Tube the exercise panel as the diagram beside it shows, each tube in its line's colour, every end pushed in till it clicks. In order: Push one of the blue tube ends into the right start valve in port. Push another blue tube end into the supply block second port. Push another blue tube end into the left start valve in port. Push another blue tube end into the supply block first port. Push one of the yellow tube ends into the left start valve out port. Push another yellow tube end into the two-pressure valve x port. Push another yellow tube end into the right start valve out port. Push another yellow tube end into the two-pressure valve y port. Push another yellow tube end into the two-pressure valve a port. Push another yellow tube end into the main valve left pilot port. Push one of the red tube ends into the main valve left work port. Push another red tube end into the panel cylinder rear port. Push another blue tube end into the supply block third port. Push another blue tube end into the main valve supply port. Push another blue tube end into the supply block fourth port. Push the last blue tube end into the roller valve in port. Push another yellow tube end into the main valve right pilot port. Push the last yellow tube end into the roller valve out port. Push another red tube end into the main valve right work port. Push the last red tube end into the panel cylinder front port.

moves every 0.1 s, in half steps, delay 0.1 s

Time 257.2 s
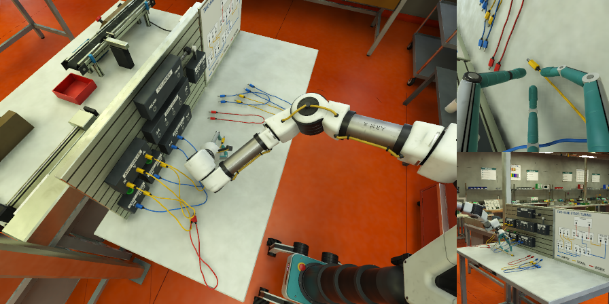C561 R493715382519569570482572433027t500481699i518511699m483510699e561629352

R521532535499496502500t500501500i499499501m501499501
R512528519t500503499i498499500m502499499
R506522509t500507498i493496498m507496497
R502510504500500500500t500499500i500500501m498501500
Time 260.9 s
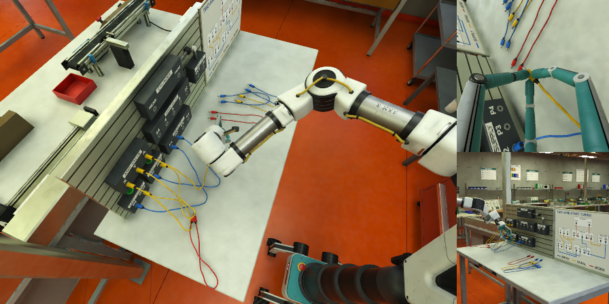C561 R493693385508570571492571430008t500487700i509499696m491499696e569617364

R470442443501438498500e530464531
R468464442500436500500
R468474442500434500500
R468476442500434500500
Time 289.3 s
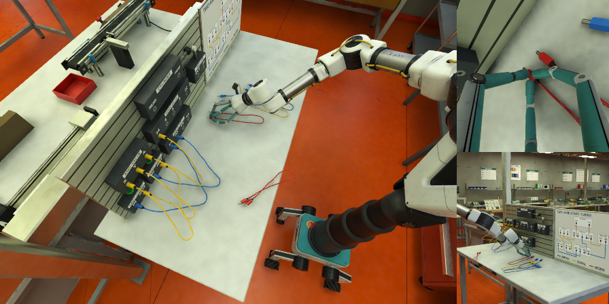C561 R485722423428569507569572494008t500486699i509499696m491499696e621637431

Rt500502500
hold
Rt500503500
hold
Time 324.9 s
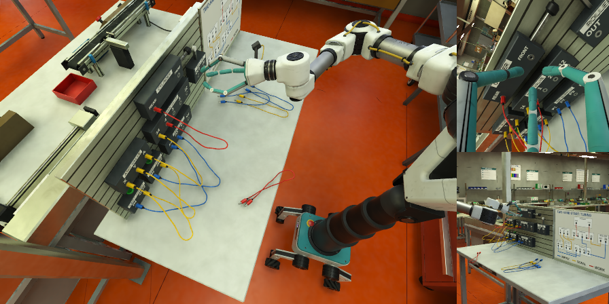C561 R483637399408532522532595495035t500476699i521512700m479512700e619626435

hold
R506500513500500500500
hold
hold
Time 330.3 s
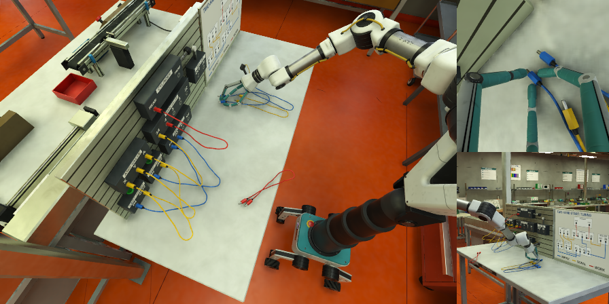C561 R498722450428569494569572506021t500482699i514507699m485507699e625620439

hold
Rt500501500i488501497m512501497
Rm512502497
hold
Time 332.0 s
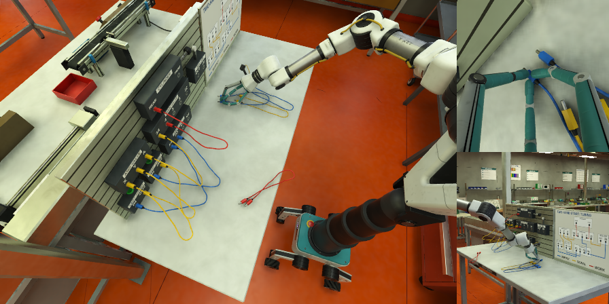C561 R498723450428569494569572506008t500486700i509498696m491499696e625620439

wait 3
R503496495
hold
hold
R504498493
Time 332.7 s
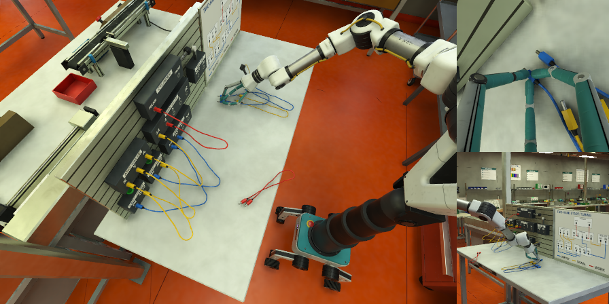C561 R498723450428569494569572506008t500487700i509498696m491499696e625620439

hold
R504498493
hold
R504488493
R509474494
R514448492500502500500e520466513
R524420492500504500500
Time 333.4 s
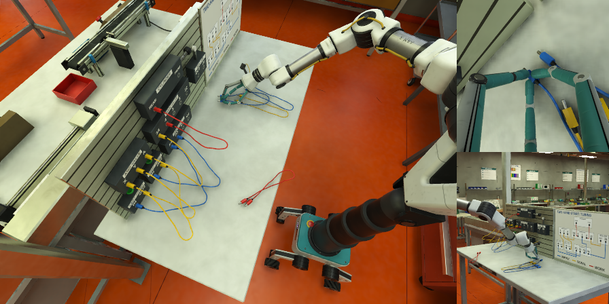C561 R498721450428569494569572506008t500487700i509498696m491499696e626619439

R531392489500506500500
R542368486500506500500
R542350482500508500500
R538342477500508500500
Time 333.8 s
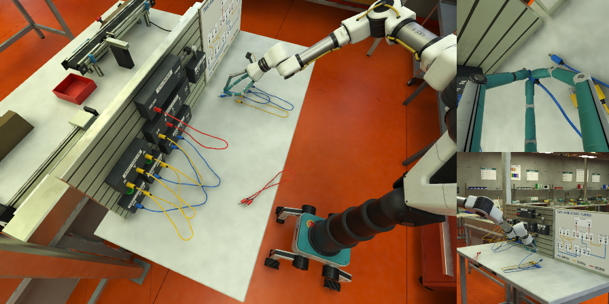C561 R503702450428569497569572503008t500487700i509498696m491499696e636612443

R525338471500510500500
R510338466500510500500
R495344452498510499500
R481356433498510499500
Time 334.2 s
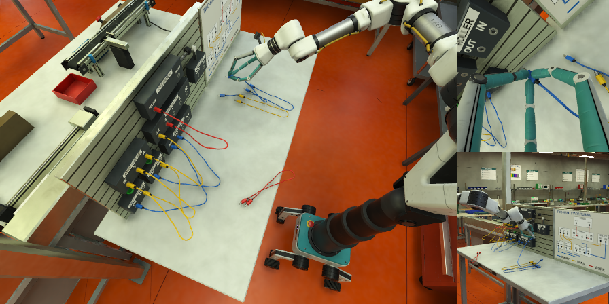C561 R507675446427569502569573499008t500487700i509498696m491499696e648602445

R467386406501510498500
R452432377501510498500e438478494
R442472356501508498500e410490488
R438496347500508500500e398502482
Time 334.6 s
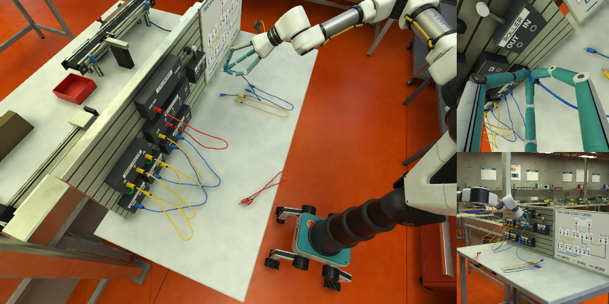C561 R501658430428570506569572495008t500487700i509498696m491499696e644597445

R439516350500510500500e389512477
R441542358499512502500
R442574378499516502500
R450608404499520502500
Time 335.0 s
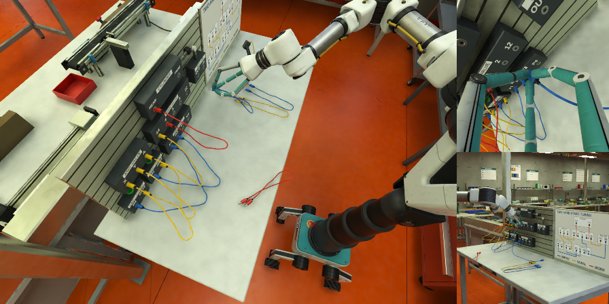C561 R490662406429570510569572491008t500487700i509498696m491499696e624598441

R458632424502522501500
R466644434502524501500
R460644439502522501500
R447640445499522502500e415590422
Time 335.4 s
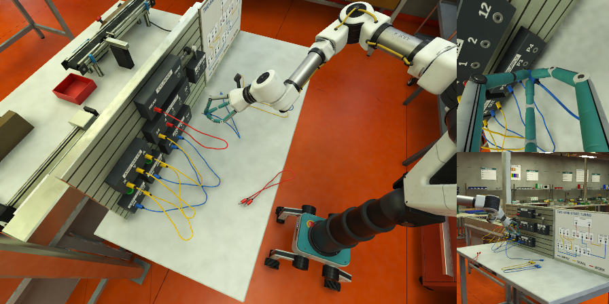C561 R482684394431570519567572482008t500487700i509498696m491499696e606610433

R432616462499518502500e420572421
R423580484499514502500
R426540505
R439514514
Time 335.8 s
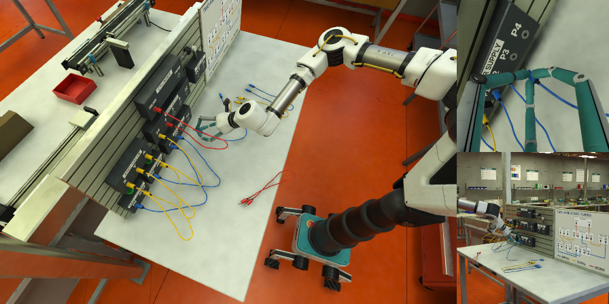C561 R470703389433570526565572475008t500487700i509498696m491499696e592623420

R461500513
R481496507
hold
R499496497502500501500
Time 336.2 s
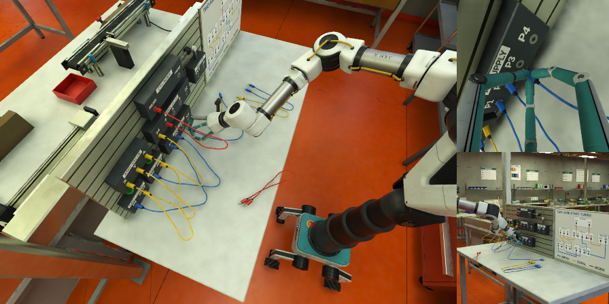C561 R464705392433570526565572474008t500487700i509498696m491499696e588625415

hold
hold
R494500501501504498500
R489500502499508497500
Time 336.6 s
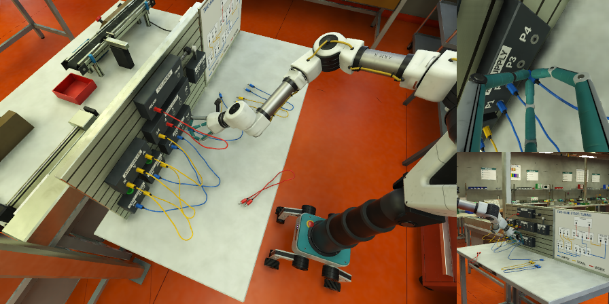C561 R463704392433569527564572475008t500487700i509498696m491499696e587625415

R483500504
R482498503
R483496504
R485494505
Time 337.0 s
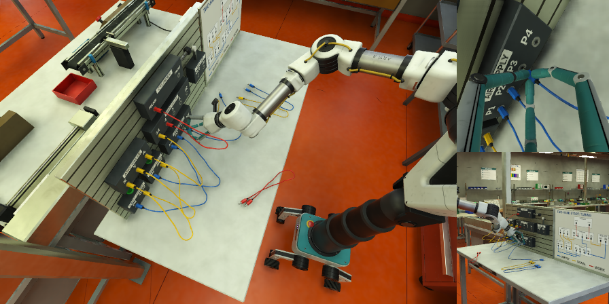C561 R461705393435570529564571472008t500487700i509498696m491499696e585625412

R486494503
R486494503
hold
hold
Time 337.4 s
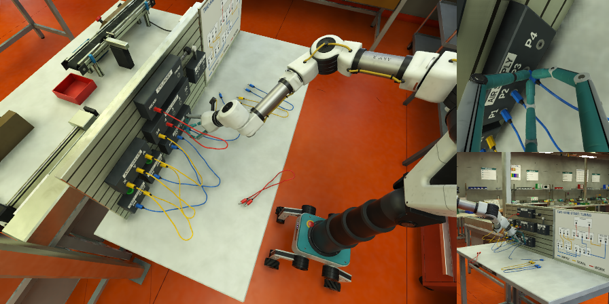C561 R459705394435570529564571472007t500488700i509500696m491500696e584625411

hold
hold
R498498499502500504500t500499500i485496494m515496494
R501500498504500512500i495499498m505499498
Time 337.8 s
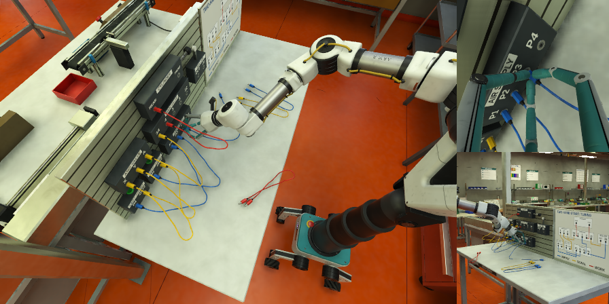C561 R458704394435570529564571472007t500488700i509500696m492501696e584625411

R506506499512500529500i501500500m499500500
R508512498519498548500t500499500
R512520496527498562500t500498500i502501500m498501500
R515524495529496570500t500497500i502502500m498502500
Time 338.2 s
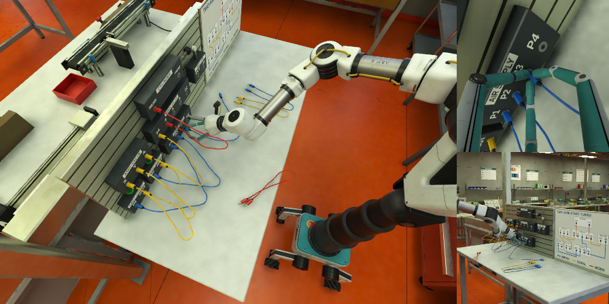C561 R458705394424556533551583478010t500487700i510500696m490501696e587630412

R513524494528496568500i502502500e530598464
R512520493523494557500i501501500m499503500e517576461
R509512494516496538500i499500500e506546468
R506506494m501503500
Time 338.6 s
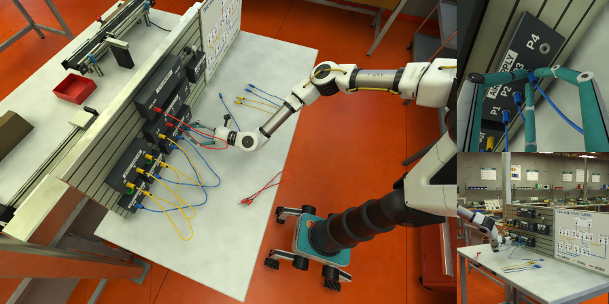C561 R459706394410520538519598493015t500484700i512502697m487502696e592646407

Rm501500500
R503496495501498503500
R502496497m502498500
hold
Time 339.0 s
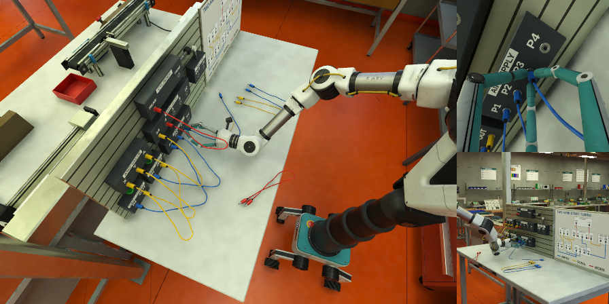C561 R459706394408514537513599495015t500484700i512502697m487504696e592649405

hold
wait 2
R500496500
R499496502m502498500
Ri500499500
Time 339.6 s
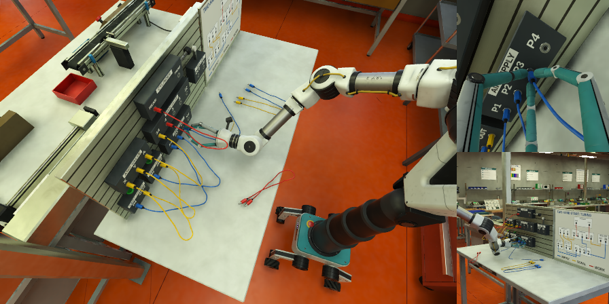C561 R459706394408514537513599495014t500484700i512502697m488503697e592649405

Rm502498499
hold
Rm502499499
hold
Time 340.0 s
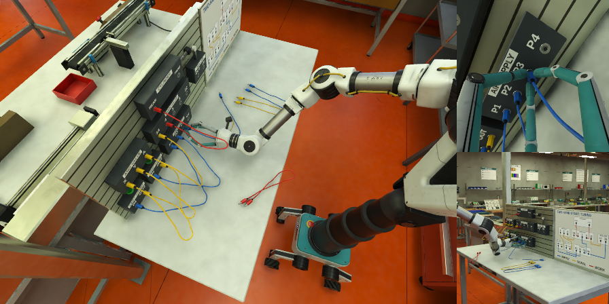C561 R459706394408514537513599495014t500484700i512501697m489502696e592649405

R502496497t500506500i498505503m497507503
hold
R503496495t500505500i498503502m497505502
Rt500503499i498499499m503499500
R500496496t500509496i489494495m512493496
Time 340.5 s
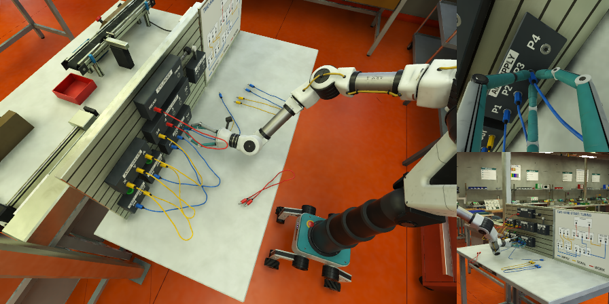C561 R459706394408514537513599495014t500489700i510506700m486508699e592649405

R498496496t500516493i481489491m520489492
R494496498t500512495i486492494m513492494
R490496501t500512495i485491493m514491494
R483494504t500514494i481488491m517489492
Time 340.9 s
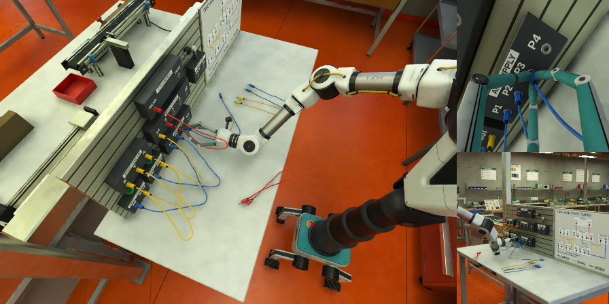C561 R459706394408514537513599495007t500492698i508505698m490506698e592649405

R477494507t500518493i477486489m522486490
R473494509t500521492i473483486m526484487
R472494511t500521491i472482485m527483486
R472496511t500522490i472483485m527483486
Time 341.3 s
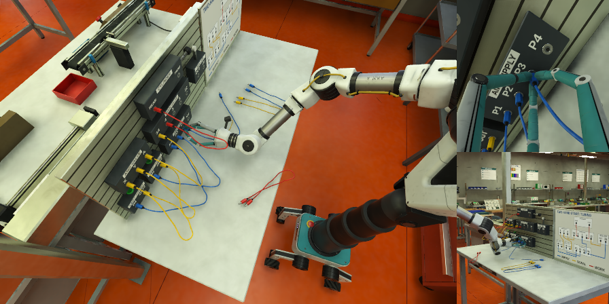C561 R457706394408514537513599495006t500492697i508505698m491506698e591649404

Rt500522491
R485496505
R497498501
R504498498
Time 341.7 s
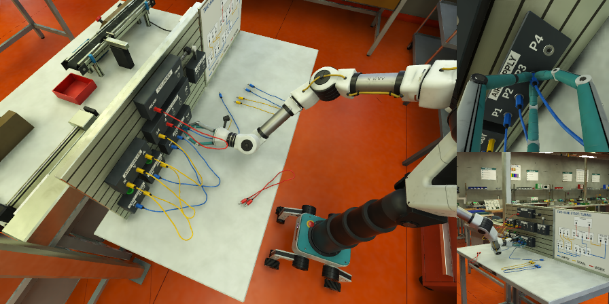C561 R456706395408514537513599495006t500493697i508505697m491506697e591649403

R509498496
R510498495
hold
hold
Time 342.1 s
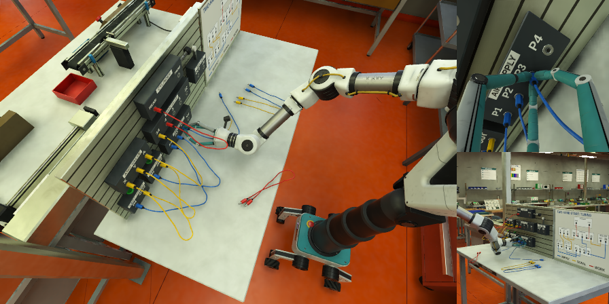C561 R457706395408514537513599495006t500492697i508505698m491506697e591649404

hold
R504496498
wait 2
R504496498
Rt500515494i481489492m518489492
Rt500504499i496497499m504497499
Rt500499500i501500500m499500500
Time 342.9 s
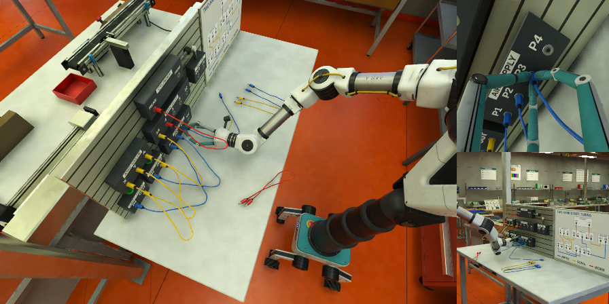C561 R457706395408514537513599495007t500492697i508505698m490506698e592649404

Rt500499500i501500500m499500500
Rt500498499i501501499m499501499
Rt500498499i502501499m499501499
Rt500492501i506504500m494503500
Rt500489502i509505501m491505501
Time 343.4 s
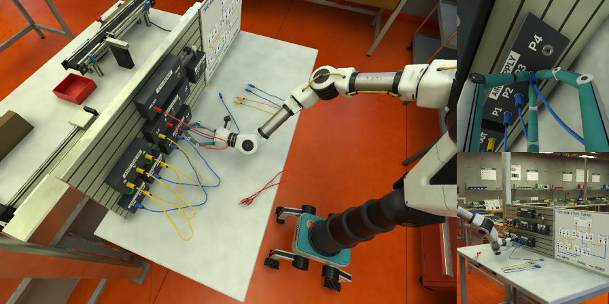C561 R457706395408514537513599495012t500489697i510506698m488508698e592649405

Rt500490502i508504502
Ri505503501m496502501
R505494496
R515490491t500499500
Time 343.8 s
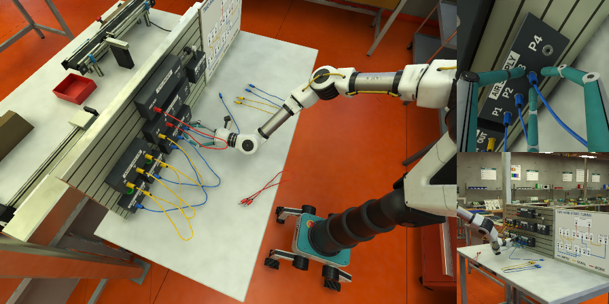C561 R457706395408514537513599495034t500477699i520511699m479512699e592649405

R532482487t500499500i501500500
R552472481
R575464479498502499500
R605464491494508494500e554486560
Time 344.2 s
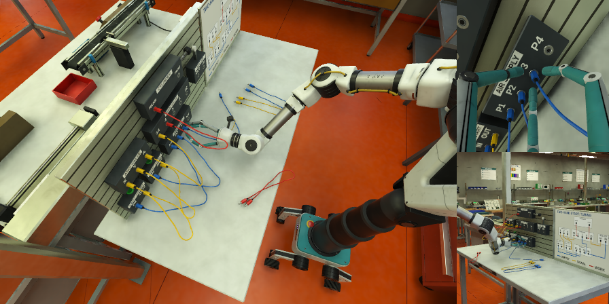C561 R461703393408514537513599495036t500476699i521512699m479512699e594648408

R623468512490516486500e563480569
R621476548483526478500e566472571
R604482583479532473500e564466567
R580486613475538468500e555460559
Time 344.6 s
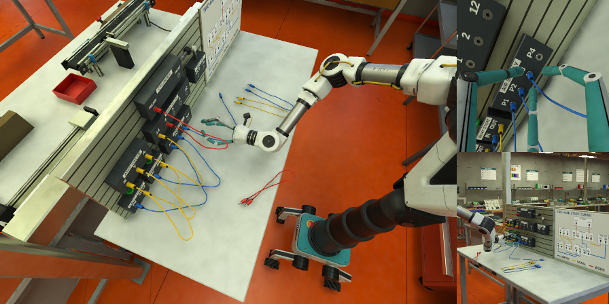C561 R480699395412522542519597488036t500476699i521512699m479512699e604645419

R562488630475540465500e547452553
R551488636473540464500e537448547
R543496637473540464500e527448539
R530512635475538465500
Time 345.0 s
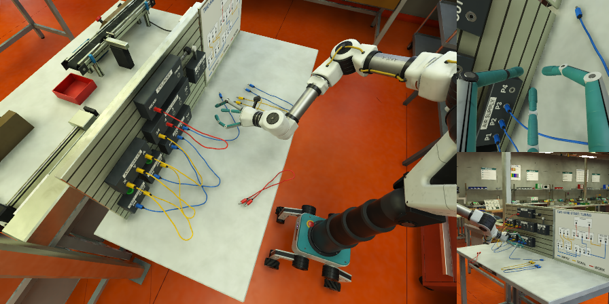C561 R494699416430545555532589468036t500476699i521512699m479512699e613638428

R514530627477536469500
R492548606482528477500
R480556580487520483500
R477548552491512487500
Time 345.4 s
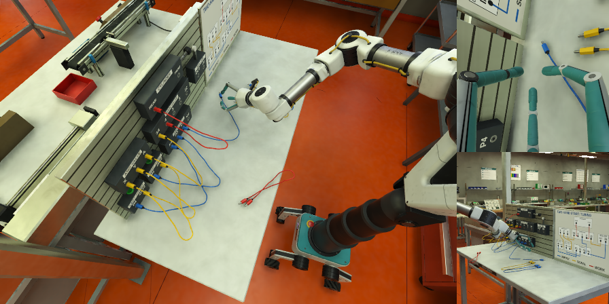C561 R499704439451564559539577449036t500476699i521512699m479512699e614632431

R481534533
R490518515498504496500
hold
hold
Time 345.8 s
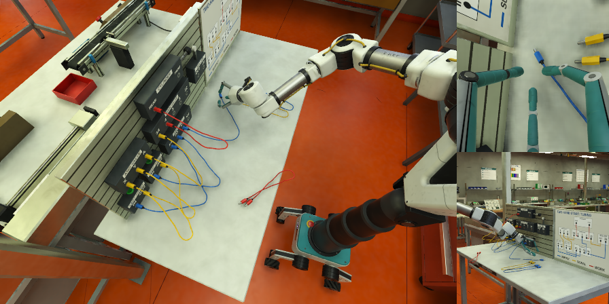C561 R496712447459569559540572444036t500476699i521512699m479512699e609634428

hold
hold
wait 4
R498506511500510500500t500504500i497499500m502499500
R493514526499522502500t500505500i496498500m503498500
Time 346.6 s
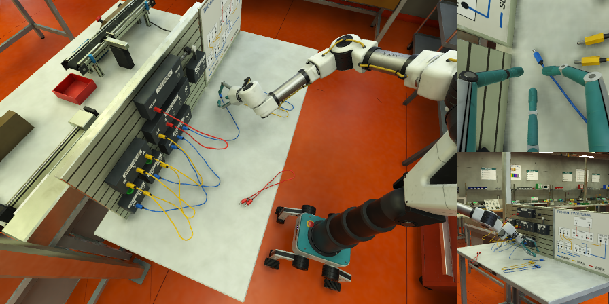C561 R496713447459569559540572443036t500476699i521512699m479512699e609634427

R488524542499534502500m503498500
R486528548500540500500t500503500i497498500m503498500
R488532545500536500500t500503499i497498499m503498499
R492532535502528501500t500509497i489493496m511494496
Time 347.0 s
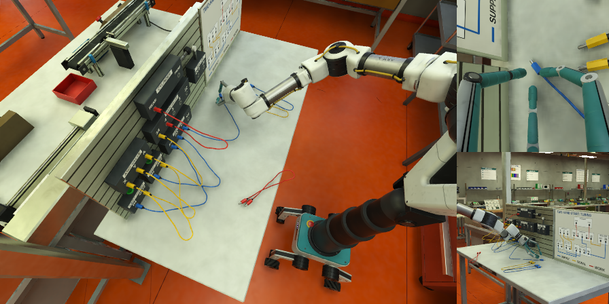C561 R494717455471570565528572436025t500482699i516509699m483510699e603637422

R496528521502516501500t500501500i499500500m501500500
R500520512t500504499i494497499m505497499
R501510506t500495502i506503503m495503503
hold
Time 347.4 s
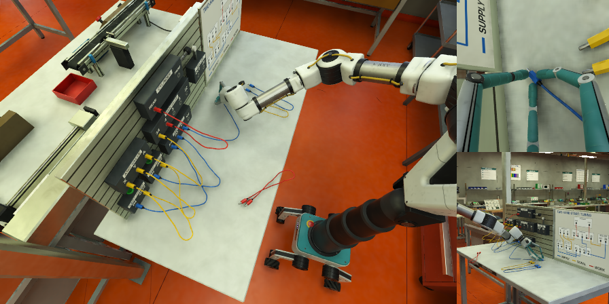C561 R494722459477569568522572434014t500487698i511506698m488507698e597640416

R501500498i505504502m496503502
Rm497503502
Ri504504501m497503502
Rm496504502
Rt500505500i480490492m520490492
hold
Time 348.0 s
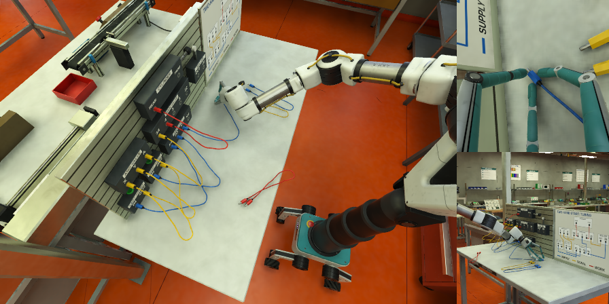C561 R494722459477569569522572434021t500482699i515507699m486507699e596641415

Ri483491493
Ri488500496m512501496
Ri488501496
hold
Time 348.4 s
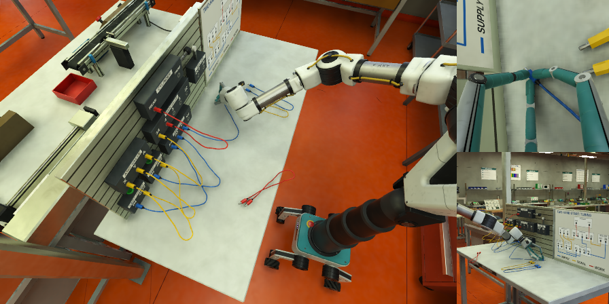C561 R494723459477569568522572434008t500487699i509500696m491500696e596641415

hold
hold
hold
hold
Ri480492491m520492491
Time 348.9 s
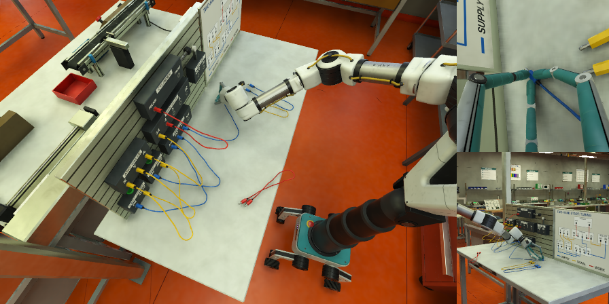C561 R494723459477569568522572434008t500487699i509501696m491501697e596641415

hold
Ri480493491m520493491
Ri480496492m520497492
hold
hold
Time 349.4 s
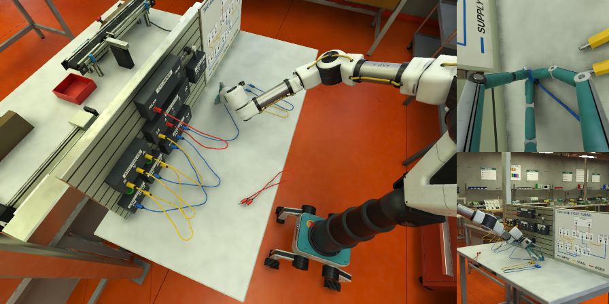C561 R494723459477569568522572434008t500486700i509499696m491498696e596641415

Rt500502500
hold
hold
hold
R503482495500504500500
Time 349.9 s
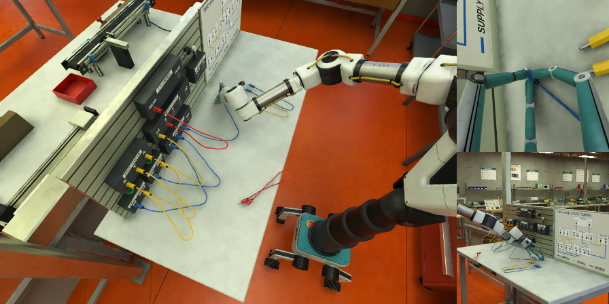C561 R494723459477569568522572434008t500487700i509499696m491498696e596641415

R505464492
R512434484
R523410479e521458542
R538384470500498500500
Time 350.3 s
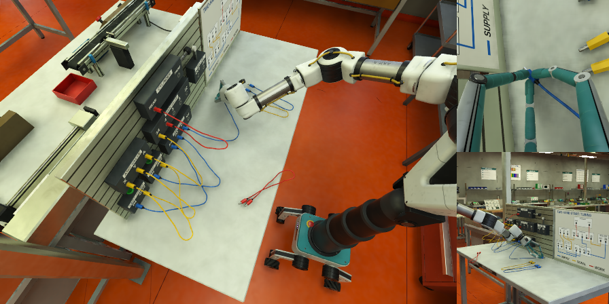C561 R495716458478569569521572434008t500487700i509499696m491498696e597639417

R550370463500496500500
R553360453500494500500
R548362443500490500500
R526384417501480498500
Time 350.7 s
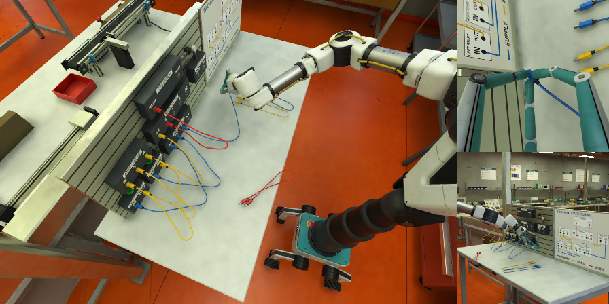C561 R502695452476569568522572434008t500487700i509499696m491498696e605630427

R500410391501468498500
R475440368501458498500e490478501
R460458358501452498500
R455472355500450500500
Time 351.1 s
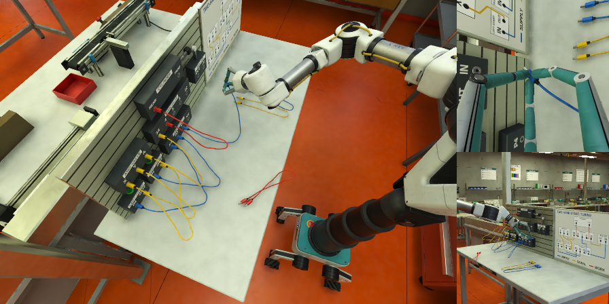C561 R501681433463569562534572440008t500487700i509499696m491498696e608624431

R452476356500450500500
R451478357500450500500
R449476356498450499500
R451476357500450500500
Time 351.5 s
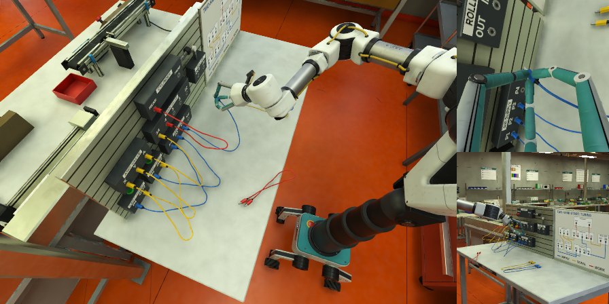C561 R491677409447569549550572453008t500487700i509499696m491498696e603623428

R446474361500450500500e461486475
R428472383500454500500
R405470414500460500500
R398476456499474502500
